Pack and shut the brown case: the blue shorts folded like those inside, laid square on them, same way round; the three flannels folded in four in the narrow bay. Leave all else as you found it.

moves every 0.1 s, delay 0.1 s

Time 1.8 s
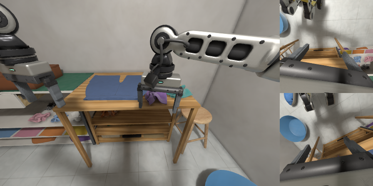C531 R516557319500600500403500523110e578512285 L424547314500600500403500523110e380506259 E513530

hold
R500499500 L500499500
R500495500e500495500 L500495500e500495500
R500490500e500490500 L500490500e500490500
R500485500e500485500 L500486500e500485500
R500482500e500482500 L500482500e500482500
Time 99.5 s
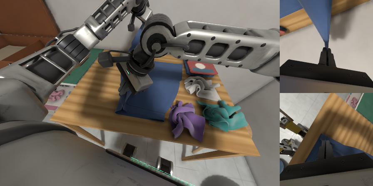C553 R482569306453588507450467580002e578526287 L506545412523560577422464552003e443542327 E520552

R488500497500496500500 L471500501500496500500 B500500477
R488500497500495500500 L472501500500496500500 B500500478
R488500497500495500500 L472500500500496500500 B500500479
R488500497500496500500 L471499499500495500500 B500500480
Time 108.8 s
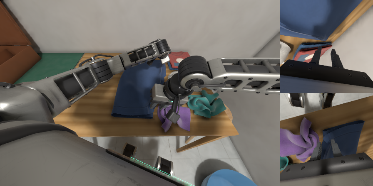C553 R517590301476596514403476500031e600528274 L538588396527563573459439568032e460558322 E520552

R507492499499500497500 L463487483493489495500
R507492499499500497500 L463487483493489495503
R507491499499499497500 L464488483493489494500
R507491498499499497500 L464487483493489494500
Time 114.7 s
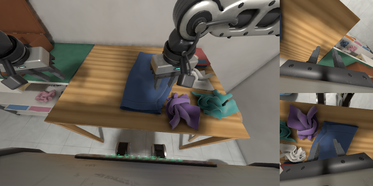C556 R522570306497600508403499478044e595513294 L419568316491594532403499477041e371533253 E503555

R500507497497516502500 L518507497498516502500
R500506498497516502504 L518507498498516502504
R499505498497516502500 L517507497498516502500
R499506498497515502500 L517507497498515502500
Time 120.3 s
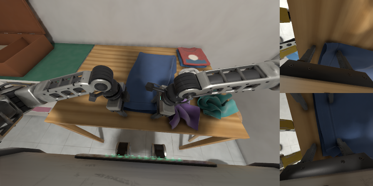C556 R515606300467594510508493599070e604537290 L484606303521598504509494599069e402565289 E503555

R500500503 L500503503
R500500504500500500488 L501503506501500500488
R500500505 L501502507
R500501504499500500490 L501502506501500500487
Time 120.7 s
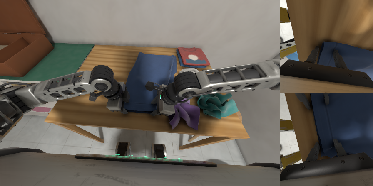C556 R515606301467594510508492599047e604537290 L484607304521598504509494599048e402565289 E503555

R501502504499501500490 L500502506
R501502504500500500490 L500502504500500500490
R501502505500500500490 L500502505500499500490
R501503505500500500490 L500502504500499500490
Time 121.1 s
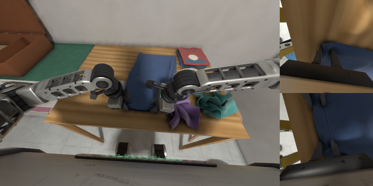C556 R515606303466594509508493599027e603537290 L484607306521598505509493599025e403565289 E503555

R501503505500500500490 L500503505500500500490
R501502503500500500491 L500503504500500500492
R501503502500501500491 L500503503500500501493
R501504501500501499495 L500503501499500501495
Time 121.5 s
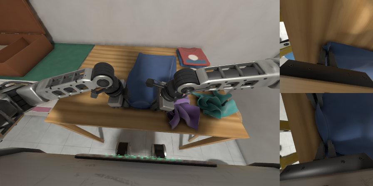C556 R515606305466593510508493599011e604537290 L484607307522597505509493599007e403565290 E503555

R501503501499500499495
hold
R500503500 L499502501
hold
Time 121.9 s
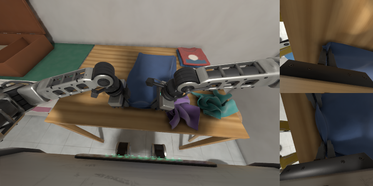C556 R516605305466594510509493599008e604536290 L484607308521598505509493599005e403565290 E503555

hold
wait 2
R499496497498500500500 L498492498498500501500
R497489494496500500500 L495483496496500501500
R494485491495501500500 L493480493495501501500
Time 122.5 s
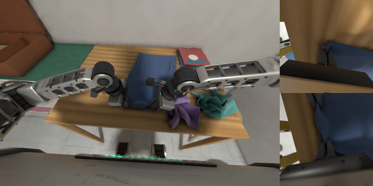C556 R515604304466594508509494599007e603536290 L484605307521598504508494599005e403564290 E503555

R492483489494502500500 L491482491494502501500
R491483488494502500500 L490483491494503501500
R491484488494502501500 L490484491494503501500
R491483488494502501500 L490483491494502501500
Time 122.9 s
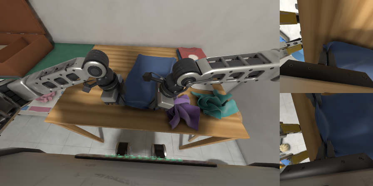C556 R512597300466594501511503599007e601533292 L481597304520598495511502599005e401560291 E503555

R491483488494502500500 L490483491494502501500
R490484489495502500500 L490484492494502501500
R490484491496502501500 L490484493495502501500
R490483492496501501500 L489483493496502501500
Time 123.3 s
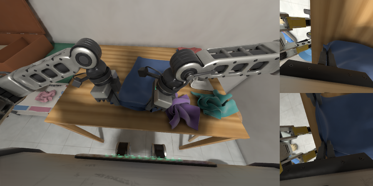C556 R508590295465594495515511598007e599530294 L476589300519597486514511598005e399557291 E503555

R490483491496501500500 L489483493497502500500
R490484491497502500500 L489484493497502500500e492486499
R489483491497502501500e491489505 L490484494496502501500e490483500
R490483491496502501500 L490483494496502501500e493484500
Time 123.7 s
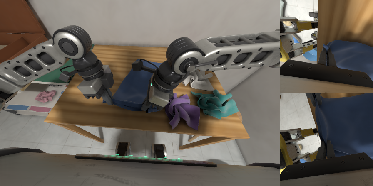C556 R503582291464593491517516597007e595527296 L472582297518597481517516597005e395552290 E503555

R490483492496501500500 L489483494496502501500
R490482492497501500500 L489482493
R489480493 L489480494498501501500e492484497
R490479493498501500500 L490479494498501501500e491480497
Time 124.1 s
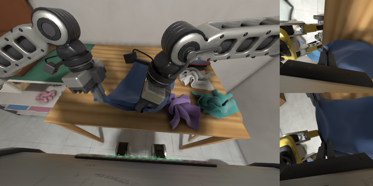C556 R498574288463592487519521596007e591522298 L467574294517596476519520596005e392546290 E503555

R490479493498501500500 L490479495497501501500e492483497
R490479493498501501500 L490479495
R490479493498501501500 L489479495498502500500e495486496
R490479493498501500500 L489479494498502500500e493483494
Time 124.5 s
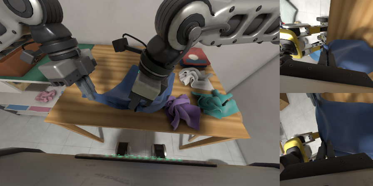C556 R493565285462591485520524595007e586517300 L462564291515595473520523595005e389538288 E503555

R490481494498501500500 L490481495498501501500e494484495
R494488496499501500500 L494489497
L498496499
hold
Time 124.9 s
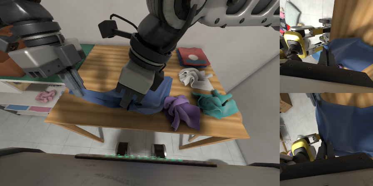C556 R490557282462591484522526594007e582513301 L459557289514595471522525594005e387533286 E503555

L500500500
hold
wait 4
R504498507 L503499508
R507497515501500500500 L507497516501501500500e506495509
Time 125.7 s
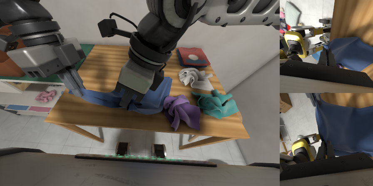C556 R490557282461591484522526594007e582513301 L459557289514595471522526594005e387533286 E503555

R509497519502500500500 L508497519e506492509
R508497518 L508497518502500499500e509493509
R508497517501501499500 L508497518e507493509
R508497518502501499500 L507497519502500500500e508489507
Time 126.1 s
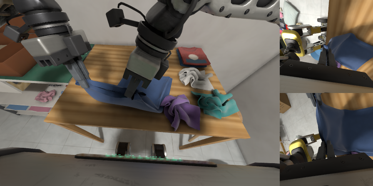C556 R493556289461591486522524595007e586514300 L462555297515595472523524594005e390530291 E503555

R507498521 L507498521502501500500e508492508
R507499523502500499500 L506499523502501499500
R507500524503500499500 L506500524502500499500
R507500524 L506500523502500500500e509496508
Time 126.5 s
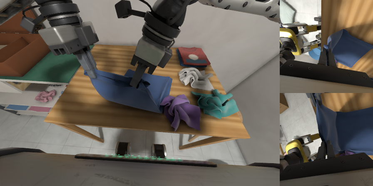C556 R496555299462592488523521595007e588515299 L465554306515596475524521595005e394527294 E503555

R507500523502500499500 L506500523503500500500e508489506
R507501523503501499500 L506501524e508491506
R506504522 L506505523503500499500
R506509521502500500500 L505509521
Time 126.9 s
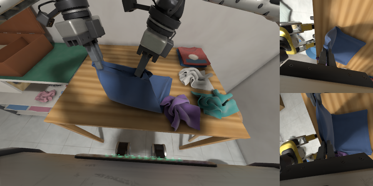C556 R499555308463593491523518596007e589516298 L468555315516596478523518595005e398524298 E503555

R505511521503500499500 L505511520502500500500
R505511521503500499500 L505511521503500500500
R505511521 L505511521503500499500
R505511521502500500500 L505511520503500499500
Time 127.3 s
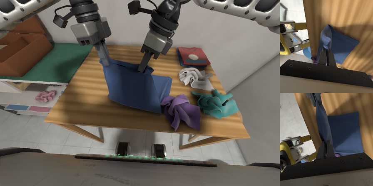C556 R501559317464593495523514596007e589519299 L470558325516597481523515596005e402526301 E503555

R505511520503500499500 L505511520
R506511520503500499500 L505511520502500500500
R505512519 L504512520502500500500
R504513518502500500500 L504513518502500499500
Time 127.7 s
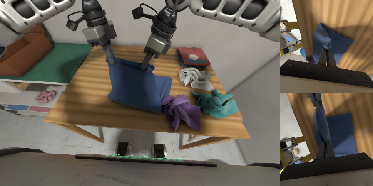C556 R504564328464593498523511597007e589521299 L473564335517597484523512597005e406528303 E503555

R504514518 L504514517502500499500
R505513518502501499500 L504514518502500500500
R505514517 L504514518502500500500
R504514517502500499500 L504514518
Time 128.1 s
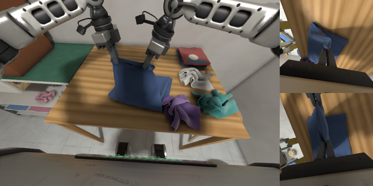C556 R506571336465594500523509597007e588525300 L475570343518597486524509597005e410531305 E503555

R504514518 L504514517502500500500
R505513518501500500500 L504514517
R505513517502500500500 L504513518502500499500e511502505
R504514517 L504514518502500499500
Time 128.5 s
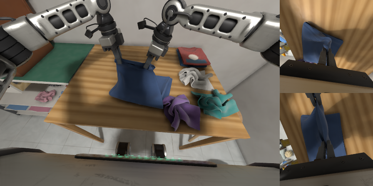C556 R508577344465594501523507597007e586528301 L477577351518598488524507597005e415533308 E503555

R504515516502500499500 L504514516502500500500
R504515515502500499500 L503516514502500500500
R504515514502500500500 L503516514503500499500
R503516514502500500500 L503515514
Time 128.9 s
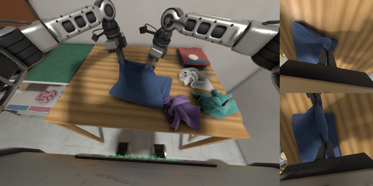C556 R509584351466594504523504597007e583531302 L478583358519598491524505597005e420535309 E503555

R504516514502500499500 L503515514502500500500
R504516513502500499500 L503516514502500500500
R503515514502501500500 L503516514502500500500
R504515514502501500500 L503516513502500500500
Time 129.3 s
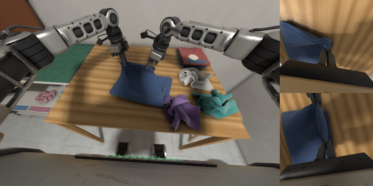C556 R511591357467594506523502597007e581535303 L480591364520598493524502597005e426538311 E503555

R503516512 L503516512
R503517511 L502517512
R503518511 L502517512501500500500
R502516511 L502516510
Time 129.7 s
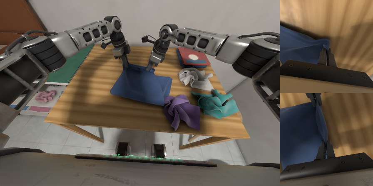C556 R512598362466594508524501597007e577539304 L481598370520598494524501597005e433541312 E503555

R502510507 L501510506
hold
R501503501501500499500
hold
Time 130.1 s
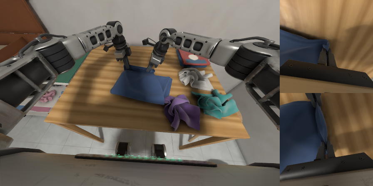C556 R513602365466594508524501597007e574541304 L482602373520598495524500597005e437543312 E503555

hold
R501502503501500499513 L501500504501500500515
R502501506502500499529 L502499507502500499531
R502501508504500499500 L502499508504500499500
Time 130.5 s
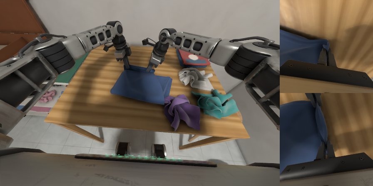C556 R513602366467594508524500597007e574541304 L482602373520598495524500597005e438543312 E503555

R502499509505500499504 L502498510505500499504
R504499517509500498500 L504498518509500498500
R506499524513500497500 L507499524513500497500
R505497522513500497500 L506498521512500497500
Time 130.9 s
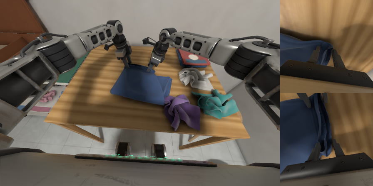C556 R514602370468594514524493597040e574541304 L483602377521598502523493597040e439542312 E503555

R504496517511500497500 L505497517510500497500
R503496514509500498500 L503496515510500498500
R503494512508500499504 L502495512509500498503
R504488505 L499489505504500499500
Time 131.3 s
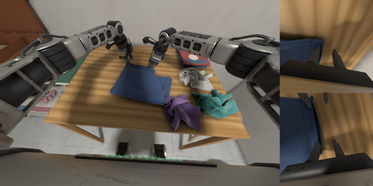C556 R516601379473591531523475594040e574540305 L485601386526595518523476594040e438543312 E503555

R504481497500500500505e508486500 L497482499499500500505
R503478494498500500500 L495478496
R503479493498500500504 L494478495498500500503e491487501
R503478493498500501500 L494478495497500501500
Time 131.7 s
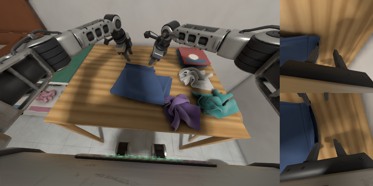C556 R518594380473590535522471593046e577534304 L485594388527594523523471593047e434540312 E503555

R503479492497500501500 L494479494
R505484486497500499500 L491484490498500501500
R507489479497500498504 L487489485498500501505
R509490477497501499500 L486490482498500501500
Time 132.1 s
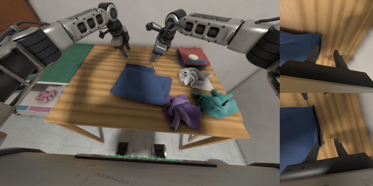C556 R519585375473591531523475594050e581530303 L481584384525595520523474594050e430536312 E503555

R510491477497501499500 L486490481497500501500
R509490477497500499500 L486490482497500501500
R509490476497500498504 L486490482498500502504
R508490476497500498500 L486490482498500502500
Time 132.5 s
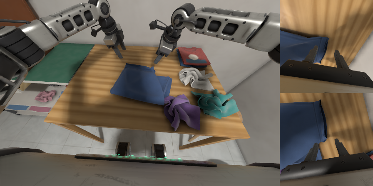C556 R524580364475593528523478595054e589526299 L475580376524596516523478595055e419534309 E503555

R509491476497500499503 L486490482498500501500
R509491476497500499500 L486491481497500501500
R509490477497500499500 L486491481497500502505e483493491
R509490477497500498500 L486490482498500502500e483491491
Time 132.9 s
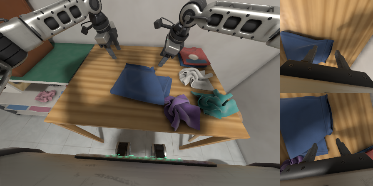C556 R527576355477594525523481595061e596523295 L469576369522597515523480595059e411533306 E503555

R508491476497501498504 L486490482498500501500
R508491476497501499500 L486491482497500501500
R509489477497500499500 L486489482498500502504
R509490477497500498500 L486490482498500502500
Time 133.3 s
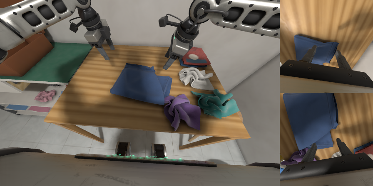C556 R531572344479596521523484596065e602520291 L463571361519597511524484596064e404530301 E503555

R509490476497500498505 L486490482497500501500
R509491476497500499500 L486491482497500501500
R508491478497501499500 L487491483498500502500
R505495487 L492494490
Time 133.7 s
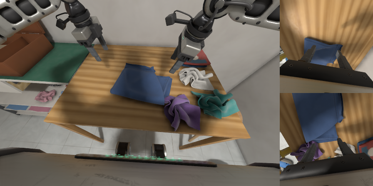C556 R535567333481597517523488596070e607518286 L456566352517598508524488596068e397528297 E503555

R501498496 L498498497499500500503
hold
L500501500500500500500
hold
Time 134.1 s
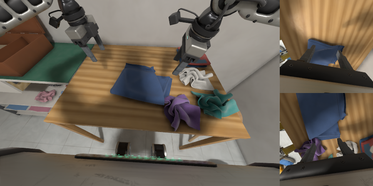C556 R536565329482597515524489597070e608518284 L454565349516599507524490597071e396528296 E503555

L500500500
hold
hold
R492511492499500499500 L508511489500500501500
R484522484498500498500 L517522477499500502500
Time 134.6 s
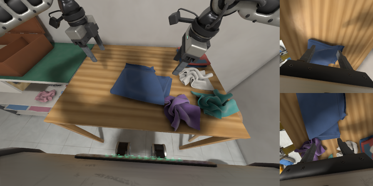C556 R536566329482597515524489596070e608518284 L454565349516599507524489597071e396528296 E503555

R481526481498501498500e491504510 L520526473499501502500
R481525481498501498500e489503511 L519525474
R481525481499501498500 L519525474499501501500
R481525482499501499497 L520525473499501502497
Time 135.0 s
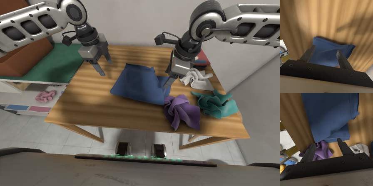C556 R528577320486598512525491597070e604520289 L463577337513599506525491596071e395532295 E503555

R482525482498501499500 L520525473499501502500
R482525482498501498500 L518525475499500502500
R487529484 L512529479
R493530487 L505530485e499509498
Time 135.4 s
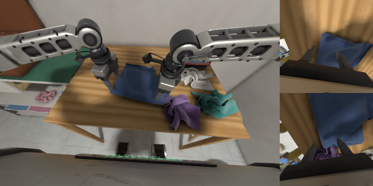C556 R520589312489599510526493596067e597524295 L471589326510599505526493596068e398537297 E503555

R497518492 L501519492e499505498
R499505498
hold
hold
hold
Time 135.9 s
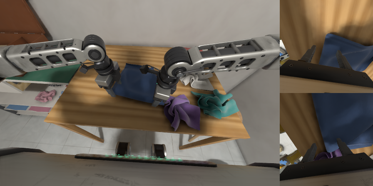C556 R518596310489599510526493596067e595528296 L471595323510599504526493596068e398540296 E503555

hold
R500505500 L500505500
R500510500 L500509500
R500511500501500500500 L500511500501500500500
R500511500 L500511500
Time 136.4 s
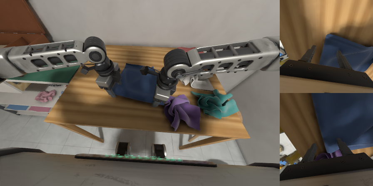C556 R519598310489599510526493596067e595530296 L471597323510599504526493596068e398541296 E503555

R500511500 L500511500
R500511500 L500511500
R500511500 L500511500501500499500
R500510500501500500500 L500510500
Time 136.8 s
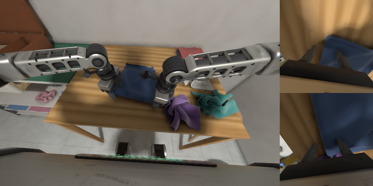C556 R519603310489599511526492596067e595532296 L471602323510599505526492596068e398543296 E503555

R500506500 L500506500
hold
hold
L500501500
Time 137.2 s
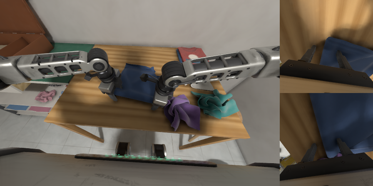C556 R519605310489599512526491596068e595534296 L471605323511599506526491596068e398544295 E503555

R500501500
R500502500 L500502500
L500502500
L500502500
R500502500
L500502500
